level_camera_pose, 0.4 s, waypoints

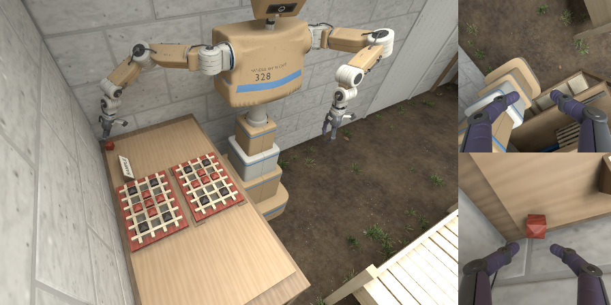R -622 830 880, -41 91 -4, 9 0 -100, 45, tips 0 -31 146, 0 31 146. L 464 741 804, 0 100 0, -2 0 -100, 45, tips 0 31 146, 0 -31 146. Base. Camera 1718, 1 73 69, 100 -1 0
R344708470459591496509500400045t500500500i500500500 L616685451500600500498500400045t500500500i500500500 B500500500

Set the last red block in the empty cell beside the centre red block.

R344717469459591496509500400045
